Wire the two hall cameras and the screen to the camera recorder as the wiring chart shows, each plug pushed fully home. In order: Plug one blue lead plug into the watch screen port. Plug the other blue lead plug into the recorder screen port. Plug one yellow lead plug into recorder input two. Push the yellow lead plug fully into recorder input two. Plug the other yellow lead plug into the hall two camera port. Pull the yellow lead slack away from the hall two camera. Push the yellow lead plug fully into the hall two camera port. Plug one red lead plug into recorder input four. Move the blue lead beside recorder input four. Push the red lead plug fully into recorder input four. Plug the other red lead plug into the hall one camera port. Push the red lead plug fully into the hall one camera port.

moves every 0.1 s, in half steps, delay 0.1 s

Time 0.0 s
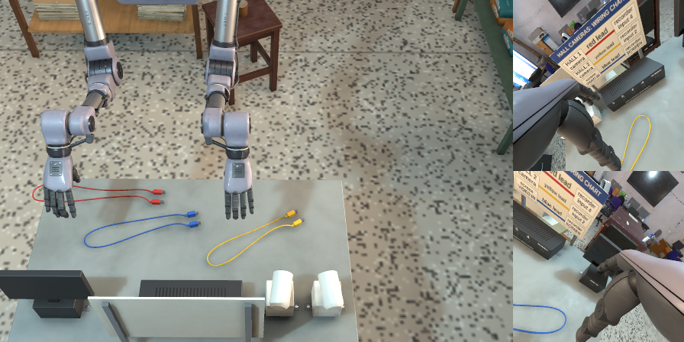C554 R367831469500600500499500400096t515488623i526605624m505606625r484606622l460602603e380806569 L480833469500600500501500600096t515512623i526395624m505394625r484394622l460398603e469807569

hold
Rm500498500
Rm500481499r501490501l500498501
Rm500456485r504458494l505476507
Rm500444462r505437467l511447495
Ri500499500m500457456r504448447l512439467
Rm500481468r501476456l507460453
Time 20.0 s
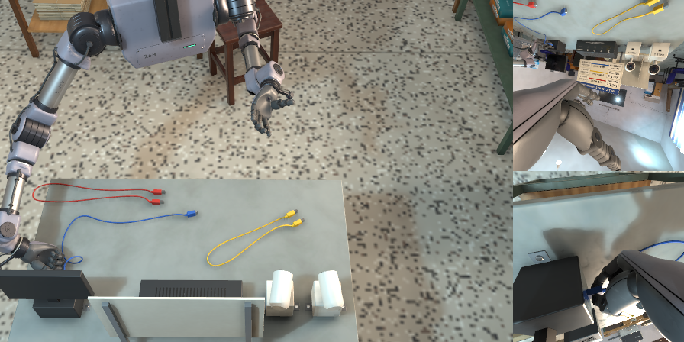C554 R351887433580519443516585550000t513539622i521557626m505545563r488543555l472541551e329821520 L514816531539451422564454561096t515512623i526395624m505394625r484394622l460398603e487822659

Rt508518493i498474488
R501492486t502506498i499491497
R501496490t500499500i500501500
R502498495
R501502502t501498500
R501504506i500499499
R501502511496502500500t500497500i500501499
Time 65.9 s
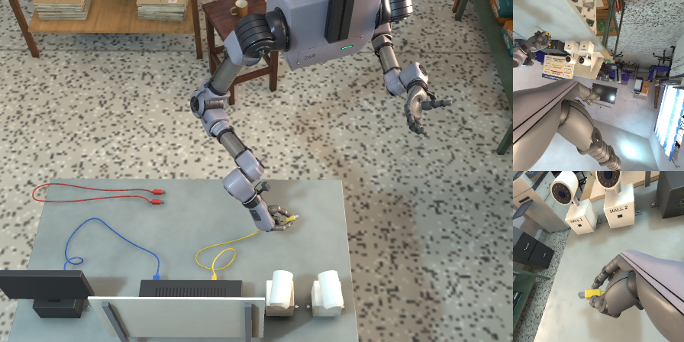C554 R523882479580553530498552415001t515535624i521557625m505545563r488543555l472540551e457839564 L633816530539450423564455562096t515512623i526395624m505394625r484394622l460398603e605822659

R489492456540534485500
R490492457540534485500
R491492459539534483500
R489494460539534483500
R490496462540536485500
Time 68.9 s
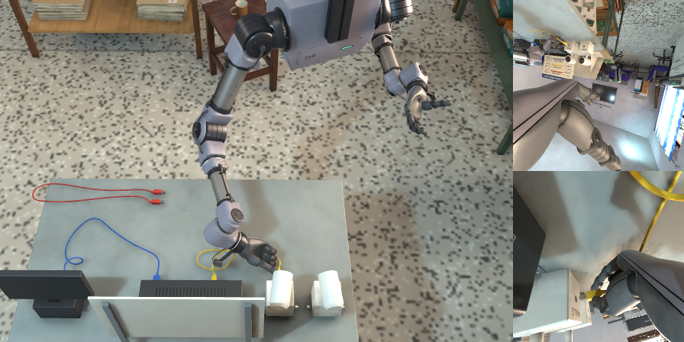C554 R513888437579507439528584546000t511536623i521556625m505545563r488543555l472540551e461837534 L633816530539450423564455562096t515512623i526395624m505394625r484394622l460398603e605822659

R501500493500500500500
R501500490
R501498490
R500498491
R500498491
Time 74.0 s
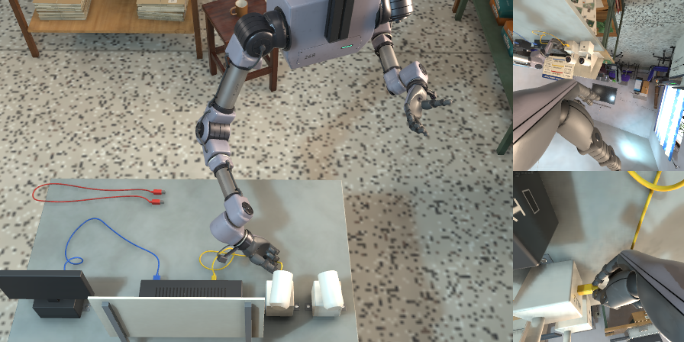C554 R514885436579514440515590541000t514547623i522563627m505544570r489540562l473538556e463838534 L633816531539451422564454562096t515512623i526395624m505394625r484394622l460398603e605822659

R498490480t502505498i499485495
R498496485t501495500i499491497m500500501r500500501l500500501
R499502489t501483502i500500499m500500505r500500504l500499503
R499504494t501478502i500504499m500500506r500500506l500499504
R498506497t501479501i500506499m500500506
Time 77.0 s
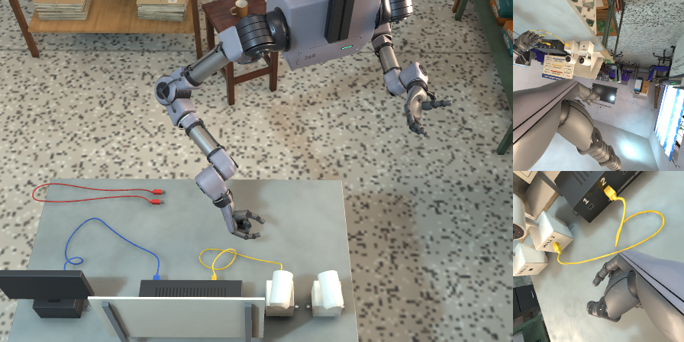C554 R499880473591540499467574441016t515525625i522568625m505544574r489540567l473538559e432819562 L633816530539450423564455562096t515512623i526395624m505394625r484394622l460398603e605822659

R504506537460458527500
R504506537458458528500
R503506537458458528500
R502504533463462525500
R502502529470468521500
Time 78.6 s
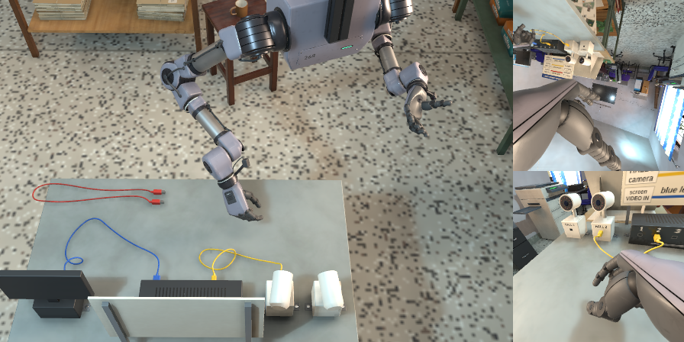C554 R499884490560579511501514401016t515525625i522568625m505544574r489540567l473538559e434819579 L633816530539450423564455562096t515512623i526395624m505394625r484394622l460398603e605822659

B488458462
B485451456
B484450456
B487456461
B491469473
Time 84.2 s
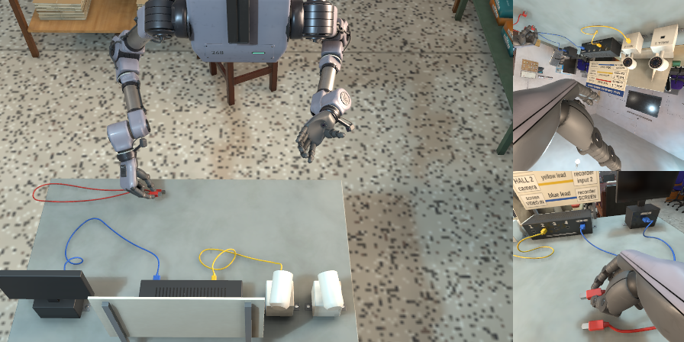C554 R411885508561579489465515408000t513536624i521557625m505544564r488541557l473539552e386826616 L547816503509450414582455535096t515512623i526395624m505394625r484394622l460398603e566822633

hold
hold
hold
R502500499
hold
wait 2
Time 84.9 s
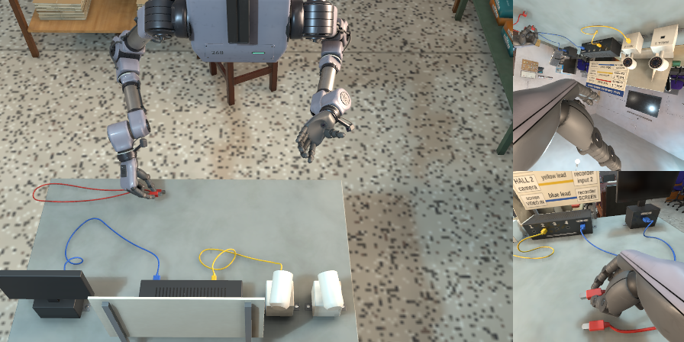C554 R411885508561579489465515407000t513536624i521557625m505545563r488542556l472539551e386827616 L547816503509450414582455535096t515512623i526395624m505394625r484394622l460398603e566822633

R502498487506506494500t508524490i498476488r500501500l500501500
R506496474511512487500
R511496457518518479500
R511496450525524475500
R514494442529528470500
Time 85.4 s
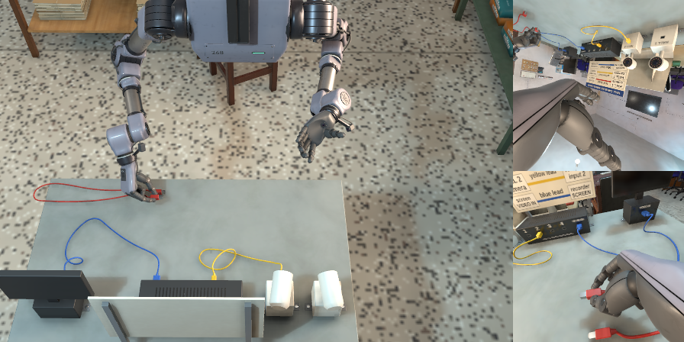C554 R413884503567574490460525412000t514536624i521557625m505545563r488543556l472540551e388830611 L547816503509450414582455535096t515512623i526395624m505394625r484394622l460398603e566822633

R517494436530530467500
R517494436532532466500
R519492435533532465500
R520492436534532467500
R521492438533530468500
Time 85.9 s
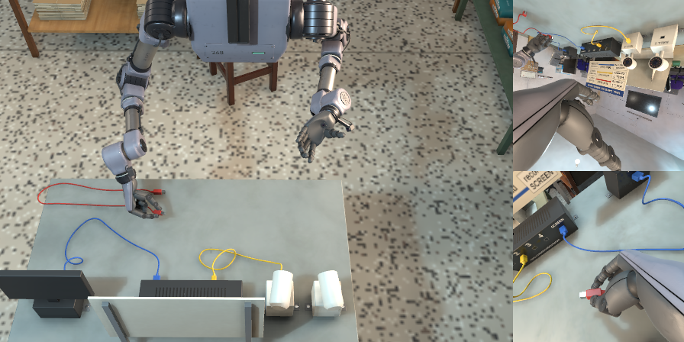C554 R418882487583554487451560437000t514536624i521557625m505545563r488543556l472540551e394839592 L547816503510450414582455535096t515512623i526395624m505394625r484394622l460398603e566822633

R522494440533530468500t504524490
R522494440534530467500
R524494441535530469500
R525496442535528469500
R526500444537528468500
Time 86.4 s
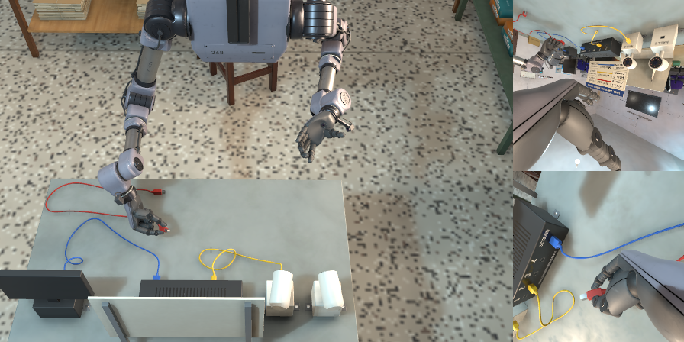C554 R424879470591532476462588473000t511537623i521557625m505545563r488543556l472540551e401843572 L547816503510450414582455535096t515512623i526395624m505394625r484394622l460398603e566822633

R525500442537530468500
R524504445536528471500
R527510446538528470500
R529514445538528470500
R529518445536528471500
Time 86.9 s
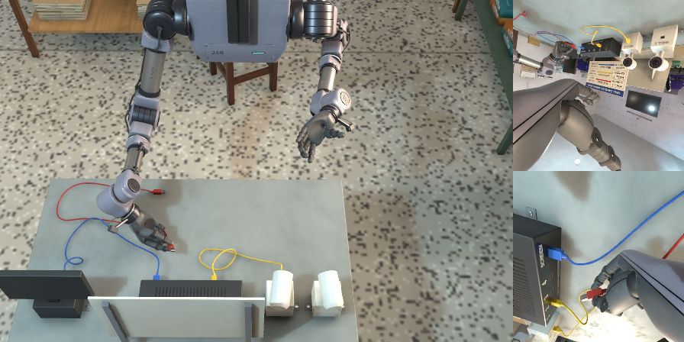C554 R431880455590516460488598513000t510537623i521557625m505545563r488543556l472540551e407842553 L547816503510450414582455535096t515512623i526395624m505394625r484394622l460398603e566822633

R527524450533528473500
R524526457530526476500
R519524469524520482500
R514520476517516486500
R509516483511512491500
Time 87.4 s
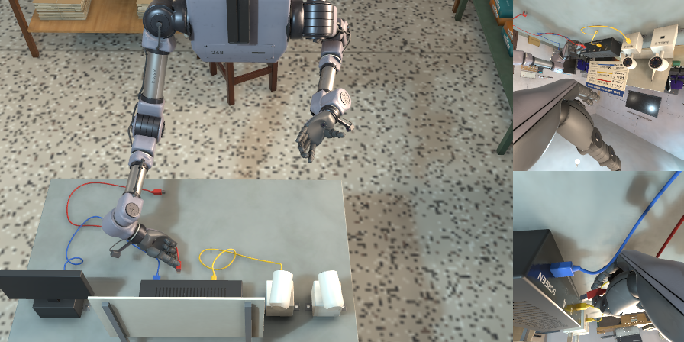C554 R437885442582509444517590539000t510537623i521557625m505545563r488543556l472540551e412836538 L547816503510450414582455535096t515512623i526395624m505394625r484394622l460398603e566822633

R508512489508508493500
R504506495
hold
hold
hold
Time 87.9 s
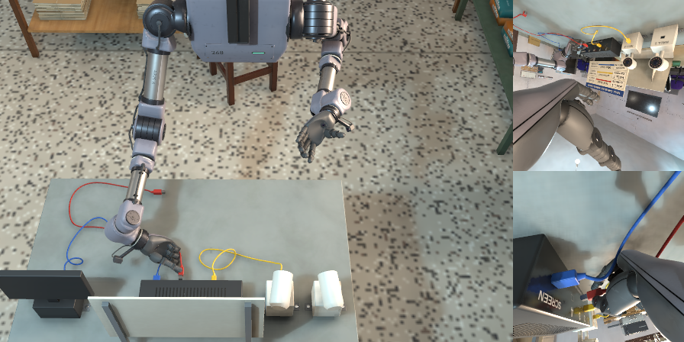C554 R438888439579508439525587543000t510537623i521557625m505545563r488543556l472540551e413835534 L547816503509450414582455535096t515512623i526395624m505394625r484394622l460398603e566822633

R497500495505502497500
R497502490510502494500
R496500489511502491500
R497500490511500491500
R498500492
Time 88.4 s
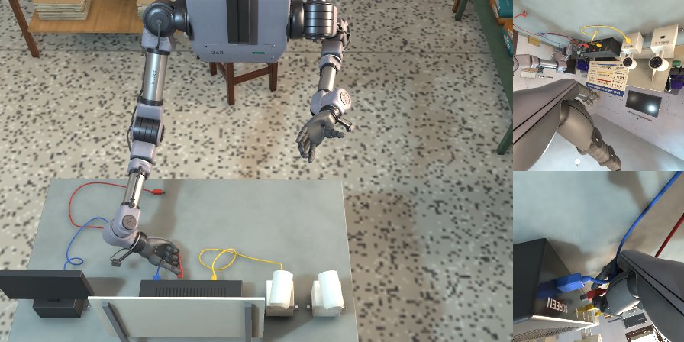C554 R438888437579508439529582549000t510537623i521557625m505545563r488543556l472540551e413832530 L547816502509450414582455535096t515512623i526395624m505394625r484394622l460398603e566822633

R500500491
R501500493
R501500493
R500498491
R500498491
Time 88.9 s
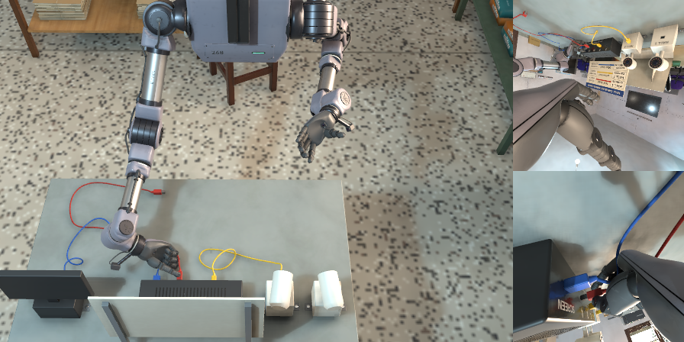C554 R438888436579509439530581550000t510537623i521557625m505545563r488543556l472540551e413829526 L547816503509450414582455535096t515512623i526395624m505394625r484394622l460398603e566822633

R500496488
R500496488
R501494486
R500492484
R501492481
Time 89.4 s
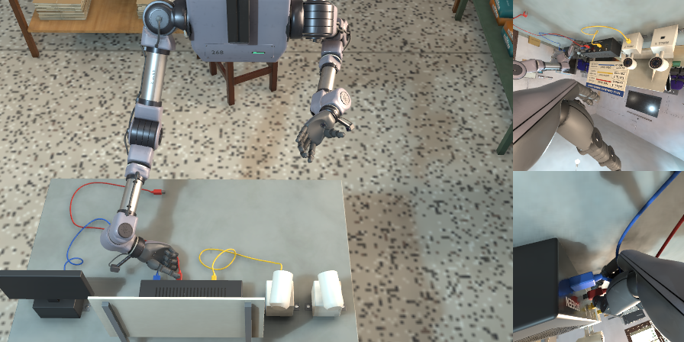C554 R437888434579509439530581551000t510537623i521557625m505545563r488543556l472540551e413826522 L547816503509451414582454535096t515512623i526395624m505394625r484394622l460398603e566822633

R500494484
R501492486
hold
hold
R501494493
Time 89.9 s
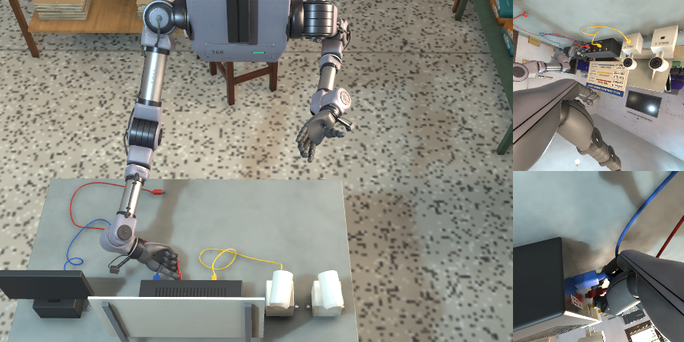C554 R437888433579509439530581551000t509538623i521558625m505545563r488543556l472540551e413824520 L547816503509451414582454535096t515512623i526395624m505394625r484394622l460398603e566822633

R502496499t507514495i499483493m500500502r500499502l500499502
R504498503495500503500t506501500i500496498m500500506r500499505l501498505
R505498509492500507500t505492501i501506500m500499510r500497507l500499506
R505498522487498514500t505491501i501507500m500498508r500498508l500499505
R506498536484496520500t504491501i501507500m500500505l500499504
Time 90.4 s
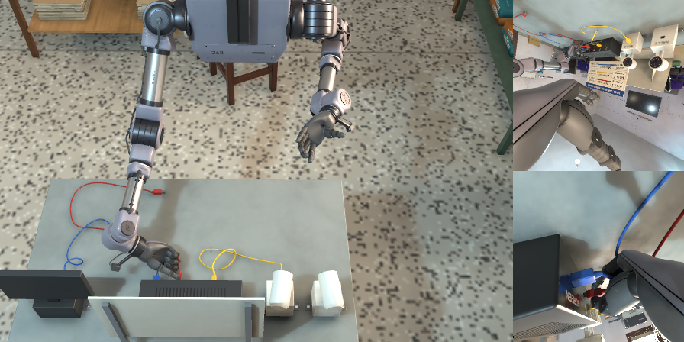C554 R438888434579509439528583549002t512535623i522559625m505544569r488542561l473539555e414828525 L547816502509450414582455535096t515512623i526395624m505394625r484394622l460398603e566822633

R506498536486498519500t501495501m500500502r500500505
R506494527487498514500t500499500i500501500r500500503
R504494511492498507500t499501500i500499500m500500501l500500501
hold
hold
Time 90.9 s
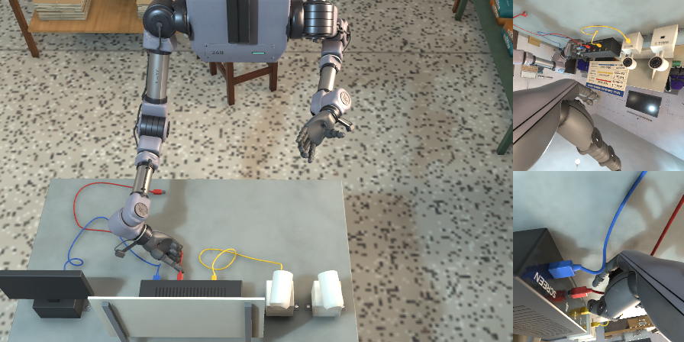C554 R439887441579514440514591539012t515528624i522565625m505544574r489540568l473538559e416838539 L547816503509450414582455535096t515512623i526395624m505394625r484394622l460398603e566822633

hold
Rt500502500r500500499
Rt500505500i500497501r500500498
R501500502
Rt500505500i500496500
Rt500504500i499494500
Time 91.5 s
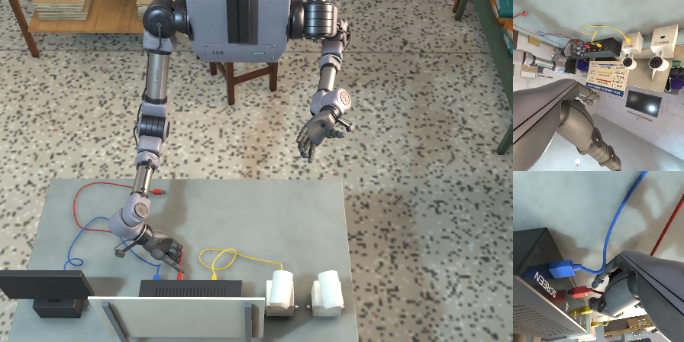C554 R439887441579513440514591539006t515532624i522562626m505544574r489540566l473538560e416838539 L547816503509450414582455535096t515512623i526395624m505394625r484394622l460398603e566822633

Rt500504500i499494500
Rt500504500i500494500
Rt500504500i500499499
Rt500504500
Rt500505500
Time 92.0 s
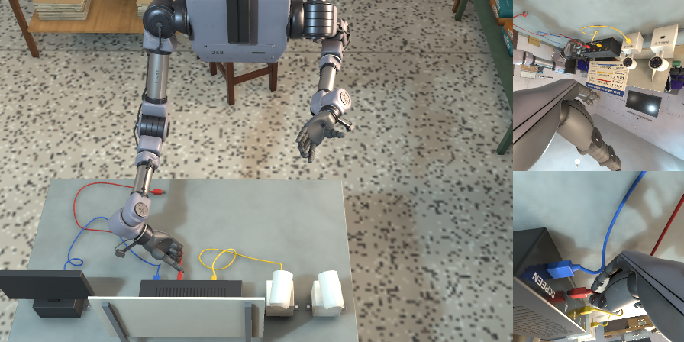C554 R439887441579514440514591539000t515538625i521557626m505544574r489540566l473538560e416838539 L547816503509450414582455535096t515512623i526395624m505394625r484394622l460398603e566822633

Rt500505500
Rt500506500
Rt500506500i500499500
Rt500506499
Rt500506497i499493498m500500499l500500499
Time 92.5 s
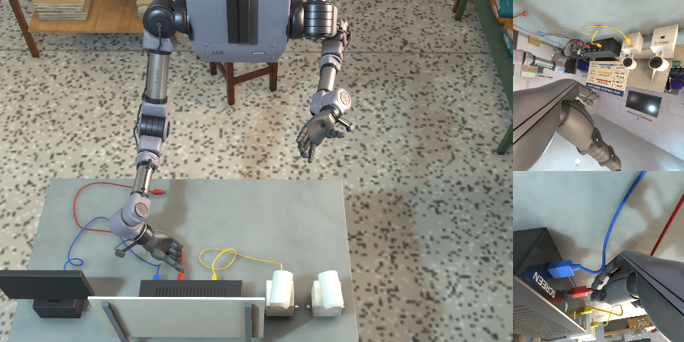C554 R439887441579513440514591539000t515543626i522560626m505544574r489540566l473538560e416838539 L547816503509450414582455535096t515512623i526395624m505394625r484394622l460398603e566822633

Rt501508497i499489497m500500497r500500497l500500497
hold
R500498496m500500497r500500497
R500496491m500500497r500500497l500500498
R501494486t500509497i499491497m500500497r500500497l500500498
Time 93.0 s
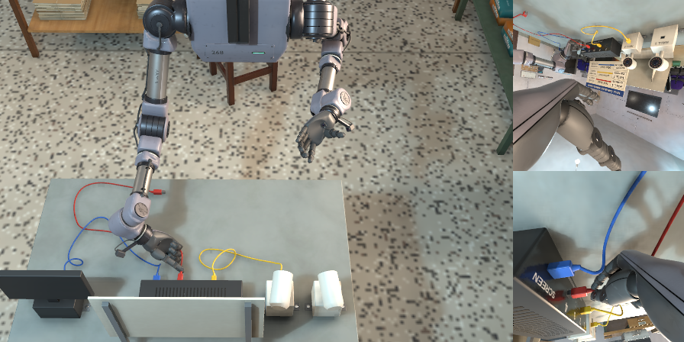C554 R439887441579514440514591540000t515544625i521558626m505544571r489540563l473538557e416838539 L547816503509450414582455535096t515512623i526395624m505394625r484394622l460398603e566822633

R500490479m500500497l500500498
R500488475m500500497r500501498l500501498
R498488471t501510496i499489496
R499486469t502510496i499487495m500500498r500501498
R500486468t504510496i499485495r500501498l500501499
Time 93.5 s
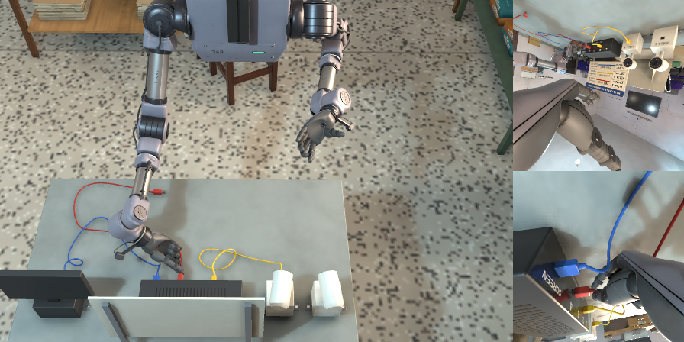C554 R439886439579514440514590540000t512546624i522561627m505544566r488541559l473539554e416836536 L547816503509451414582454535096t515512623i526395624m505394625r484394622l460398603e566822633

R501488470t504511496i499484494m500501499
R502488471i499482494m500501499r500501499l500501498
R502488474496502500500t505511496i498480493m500501498r500501499
Rt505511496
Rm500500498r500501499
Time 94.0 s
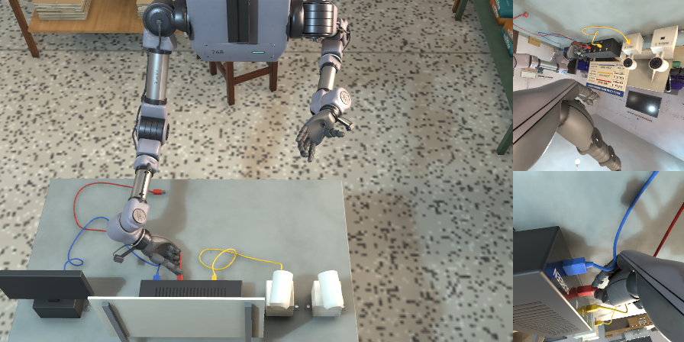C554 R439886437579515440514590541000t511549623i522563627m505545565r488543557l472540552e416834533 L547816503509451414582454535096t515512623i526395624m505394625r484394622l460398603e566822633

Rr500500499
Rl500500499
hold
R502492483t505502499i499485495m500499501r500499502l500500501
R501498490t503487502i500496498m500497505r500498506l501498505
R501502493t502478502i501504499m500497507l500499506
R500504496t503478501i501507499m500500509r500499506l500500506
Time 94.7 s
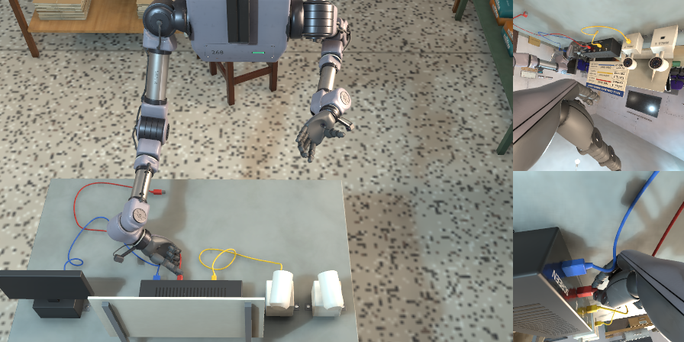C554 R439886437579514440514590541000t512546623i522562626m505544565r488542558l472539553e416835534 L547816503509451414582454535096t515512623i526395624m505394625r484394622l460398603e566822633

R500504500t503483500i501507499m500501506r500499505l500499504
R499502507t501493500l500499503
R498500517t500499500i500501500
R493500524
R483500528i500499501
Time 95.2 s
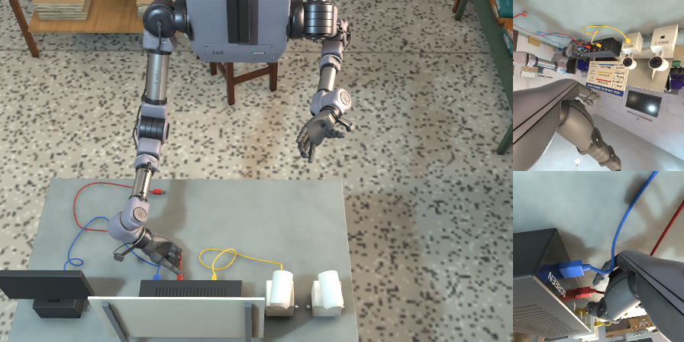C554 R439887438578514439514591539017t515524624i522569625m505543574r489540566l473538559e416836536 L547816502509450414582455535096t515512623i526395624m505394625r484394622l460398603e566822633

R474500524
R464498522i500499500
R455494523
R453474526
R456456532
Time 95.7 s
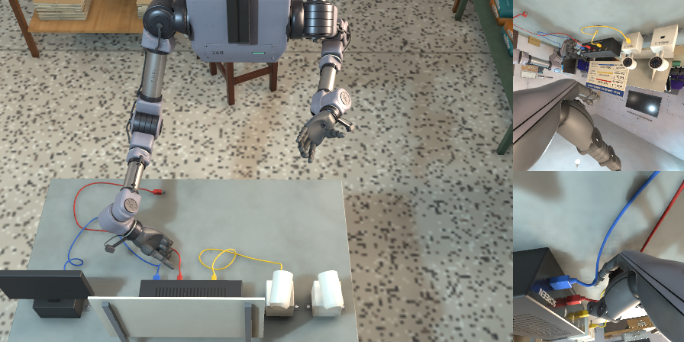C554 R430886445578514439514591539016t515525624i522567626m505543574r489540566l473538560e410838543 L547816503509450414582454535096t515512623i526395624m505394625r484394622l460398603e566822633

R461444538494496506500
R471448546488488511500
R478472558475478521500
R481498568464468529500
R479512573457464533500
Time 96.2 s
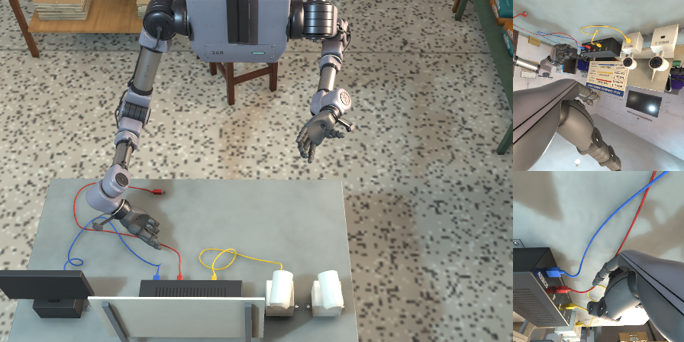C554 R422875457583516446500596528016t515525624i522567626m505543574r489540566l473538560e398840556 L547816502509450414582455535096t515512623i526395624m505394625r484394622l460398603e566822633

R479512573456462536500
R479510573459462537500
R480508575457462538500
R480508575459462537500
R480508575460462538500
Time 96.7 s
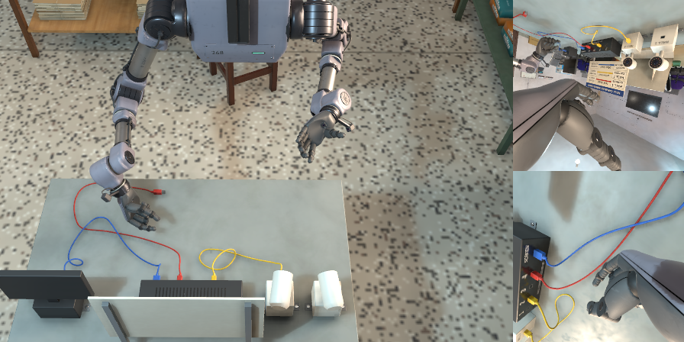C554 R417878478590529468464592484016t515525624i522567626m505543574r489540566l473538560e390839579 L547816503509450414582454535096t515512623i526395624m505394625r484394622l460398603e566822633

R481508572460462538500
R484508573461462538500
R485506572461462538500
R488506573461462538500
R490510572461460538500
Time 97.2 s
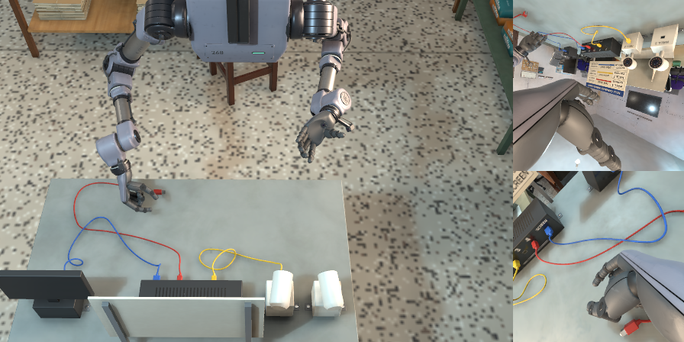C554 R412881498584553485450562440016t515525624i522567626m505543574r489540566l473538560e382831601 L547816503509450414582454535096t515512623i526395624m505394625r484394622l460398603e566822633

R490512572464460538500
R490512568467464535500
R490514560471468530500
R493516550477474524500
R494514538484482520500
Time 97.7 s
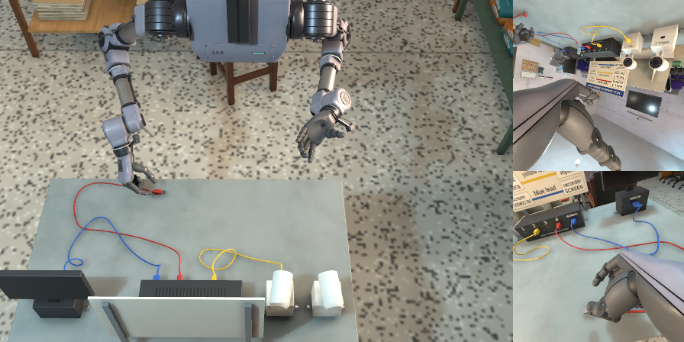C554 R409885516567573491461525411016t515525624i522567626m505543574r489540566l473538560e377818618 L547816503509450414582454535096t515512623i526395624m505394625r484394622l460398603e566822633

R495512528489488513500
R496508518493492508500
R498504508496496505500
R499502503
hold
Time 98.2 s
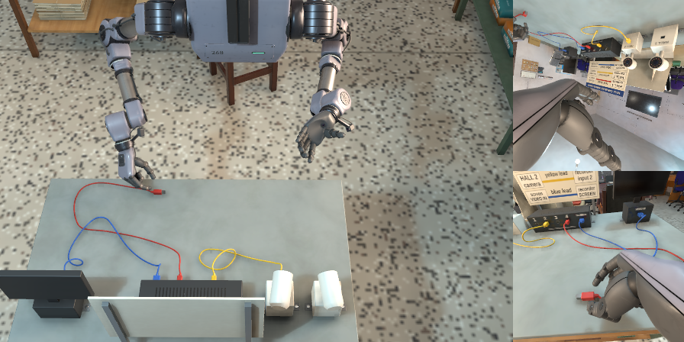C554 R407887521561579490467514407016t515525624i522567626m505543574r489540566l473538560e378815624 L547816503509450414582455535096t515512623i526395624m505394625r484394622l460398603e566822633

hold
R510516490502502499500
R523530483
R523534485
R511528491
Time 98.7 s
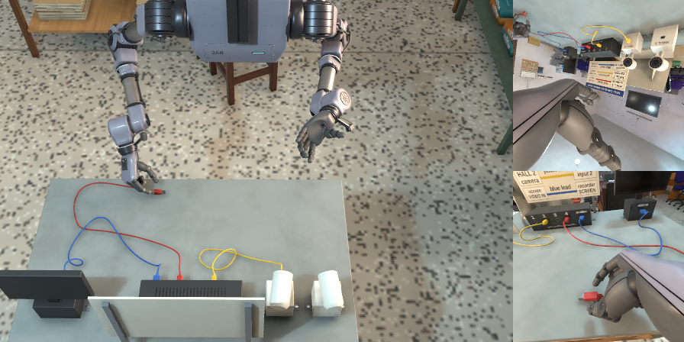C554 R410892519561579490466515407016t515525624i522567626m505543574r489540566l473538560e384820623 L547816503510450414582455535096t515512623i526395624m505394625r484394622l460398603e566822633

R499522498
R500516500
R503512501
R500506500
hold
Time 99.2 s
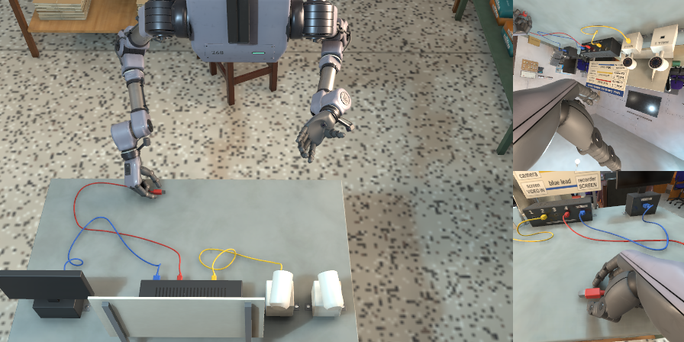C554 R411896518561579490466515407016t515525624i522567625m505543574r489540566l473538560e390825622 L547816503509450414582455535096t515512623i526395624m505394625r484394622l460398603e566822633

hold
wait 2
R502500499t501503500i500497500
Rt500505500i499495500
hold
Rt500504500i500495500
